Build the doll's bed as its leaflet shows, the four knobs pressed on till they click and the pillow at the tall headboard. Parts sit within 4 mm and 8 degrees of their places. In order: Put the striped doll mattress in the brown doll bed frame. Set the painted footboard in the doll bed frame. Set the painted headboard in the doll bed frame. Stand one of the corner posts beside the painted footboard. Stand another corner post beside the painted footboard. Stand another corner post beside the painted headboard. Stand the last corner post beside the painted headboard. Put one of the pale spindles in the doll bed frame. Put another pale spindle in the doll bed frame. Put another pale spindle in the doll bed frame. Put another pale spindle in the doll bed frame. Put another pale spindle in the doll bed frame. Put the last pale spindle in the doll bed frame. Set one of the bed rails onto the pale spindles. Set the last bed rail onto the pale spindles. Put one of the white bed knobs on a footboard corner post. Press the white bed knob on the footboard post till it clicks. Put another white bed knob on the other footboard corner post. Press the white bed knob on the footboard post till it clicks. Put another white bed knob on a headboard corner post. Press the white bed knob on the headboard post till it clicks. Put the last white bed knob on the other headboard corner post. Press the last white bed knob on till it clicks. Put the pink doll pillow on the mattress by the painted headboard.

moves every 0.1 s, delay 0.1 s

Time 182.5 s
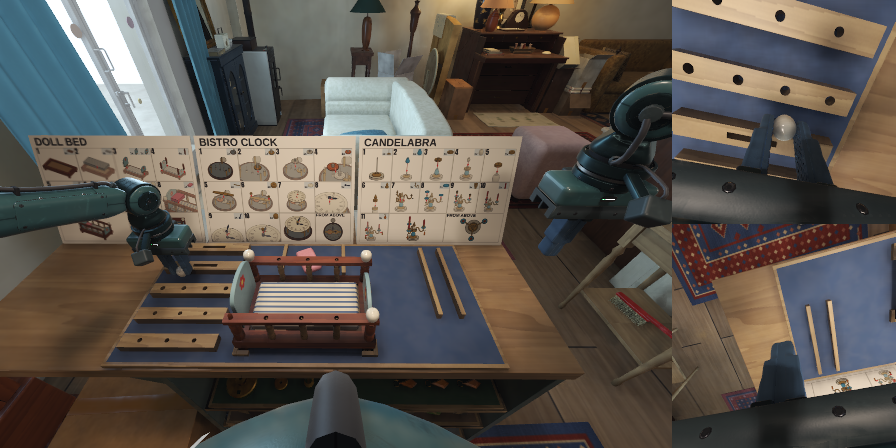C542 R578580319500600500400500500000e624532261 L405627347500600500400500501022e380542285 E500541

L533471471
L535474469499500500500
L536475469e498485494
L536475470
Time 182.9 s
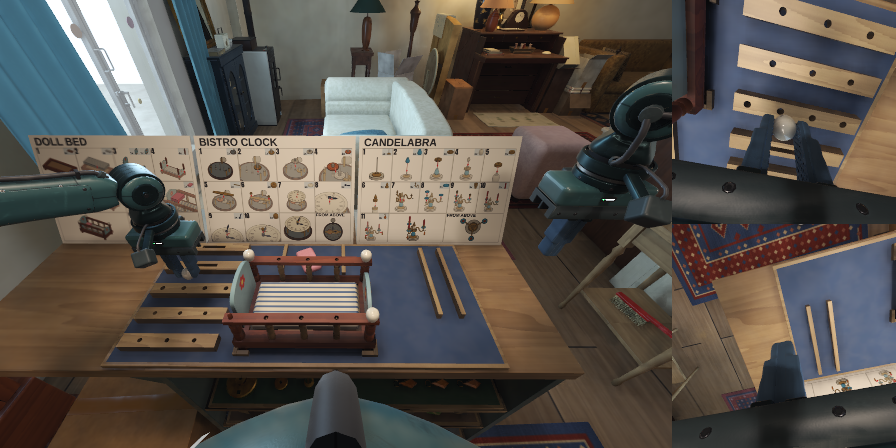C542 R578580319500600500400500500000e624532261 L421613333500600500400500501022e376533278 E500541

L536474469
L536474469
L536477469
L538485468
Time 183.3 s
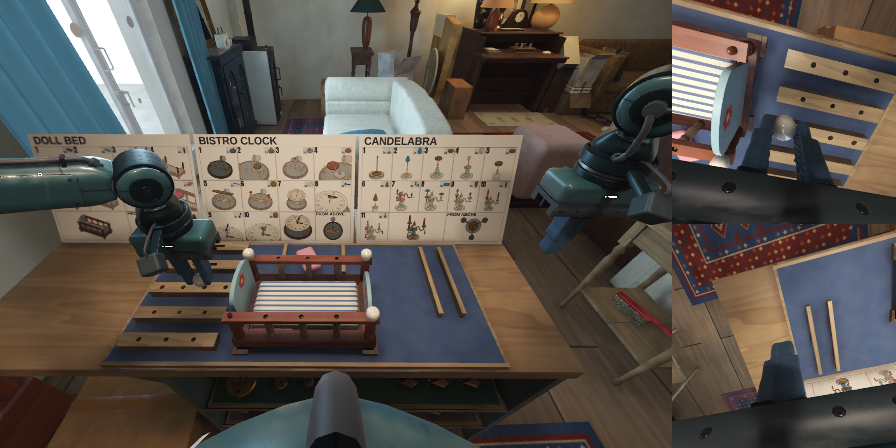C542 R578579319500600500400500500000e624532261 L437601320500600500400500501022e377528278 E500541

L537496468e514491514
L527507477
L515514488
L505511495
